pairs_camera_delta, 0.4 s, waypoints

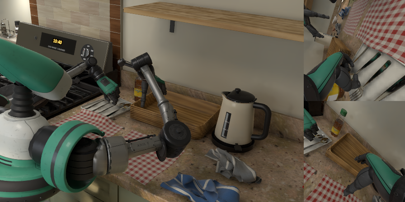R -9 -6 1357, -4 91 42, 48 -35 80, 96, tips 15 -12 123, 21 106 124, 4 106 125, -13 107 122, -28 104 102. L -196 12 1600, 23 76 61, -65 -34 67, 14, tips 17 -26 106, 17 -65 107, 6 -44 73, -10 -40 65, -21 -39 59. Base. Camera 1638, 4 -91 -42

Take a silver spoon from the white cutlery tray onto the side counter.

R: position x=+0 y=+0 z=+0 | L: position x=+0 y=+0 z=-1 grip=-4 thumb thumb_x=+1 thumb_y=-2 thumb_z=+0 index index_x=+0 index_y=+3 index_z=-1 middle middle_x=+0 middle_y=+1 middle_z=-1 ring ring_x=+0 ring_y=+0 ring_z=-1 little little_x=+0 little_y=+0 little_z=+1 | base forward=+0 left=+0 turn_left=+0.0
